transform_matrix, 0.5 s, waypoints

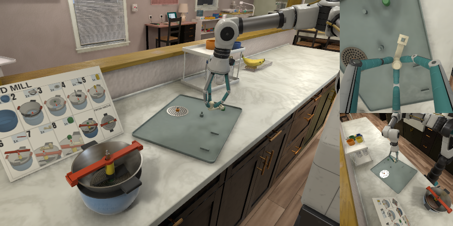R 497 -267 95, 7 2 -100, -85 53 -5, 18, tips 0 -14 199, 14 8 199, -14 8 198. Base. Camera 24 437 504, 63 -61 -48, -69 -72 2
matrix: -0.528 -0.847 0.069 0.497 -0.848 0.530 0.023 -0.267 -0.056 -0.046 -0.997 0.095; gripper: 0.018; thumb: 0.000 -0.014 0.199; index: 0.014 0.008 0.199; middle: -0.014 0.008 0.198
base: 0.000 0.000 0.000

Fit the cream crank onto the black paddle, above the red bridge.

matrix: 0.034 -0.943 0.331 0.510 -0.993 0.005 0.117 -0.201 -0.112 -0.332 -0.936 0.136; gripper: 0.003; thumb: 0.000 -0.009 0.197; index: 0.005 0.002 0.196; middle: -0.007 0.004 0.196
